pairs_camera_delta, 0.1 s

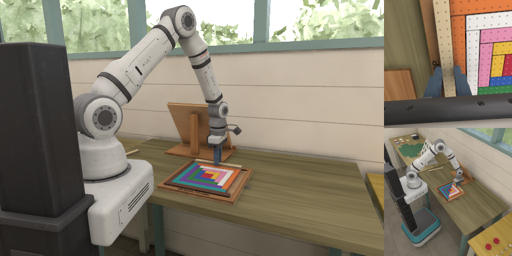R 111 142 1096, 2 97 24, -43 23 -87, 19. Base. Camera 440, -2 -97 -24

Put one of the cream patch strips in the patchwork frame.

position x=-1 y=+1 z=-1 rotation rx=-0.1 ry=+0.0 rz=+0.1 grip=-19 | base forward=+0 left=+0 turn_left=+0.0
